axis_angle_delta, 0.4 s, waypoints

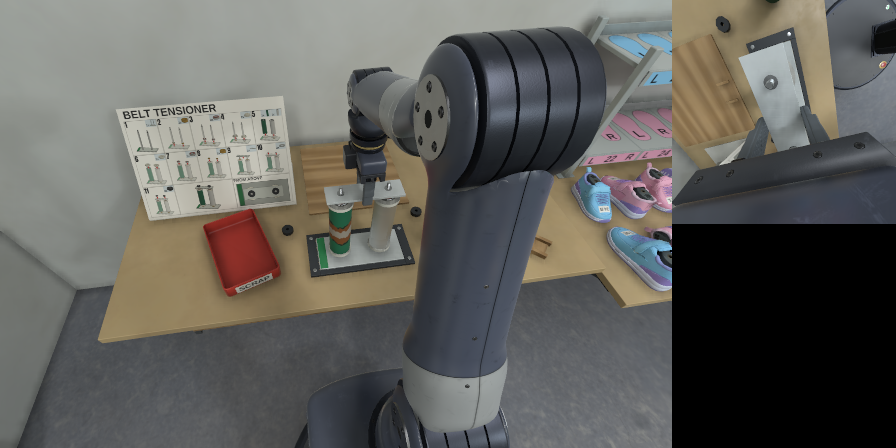R 503 13 226, -1 -1 -100, -100 -2 1, 48. Base. Head -8 51. Camera 16 143 729, 62 -9 -78, -14 -99 0

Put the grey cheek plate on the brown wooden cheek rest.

position: -0.1 -0.6 5.8; rotation: -0.04 0.06 1.00 0.7; gripper: 3.6
base: 0.0 0.0 0.0
head: -0.1 -0.1
